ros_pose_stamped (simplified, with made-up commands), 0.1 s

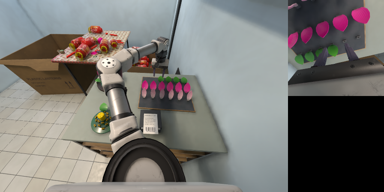R 838 -111 111, 0 -1 -100, 17 99 -1, 55. Base. Head 0 50. Camera 247 0 568, 64 0 -77, 0 -100 0
pose: {position: {x: 0.8378, y: -0.1106, z: 0.1115}, orientation: {x: 0.083, y: 0.997, z: -0.007, w: 0.002}}
gripper: {position: 0.0547}
base: {forward: 0.0000, left: 0.0000, turn_left: 0.000}
head: {pan: 0.000, tilt: 0.874}

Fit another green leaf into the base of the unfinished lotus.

pose: {position: {x: 0.8639, y: -0.1369, z: 0.0810}, orientation: {x: 0.051, y: 0.999, z: -0.006, w: 0.006}}
base: {forward: 0.0000, left: 0.0001, turn_left: 0.000}
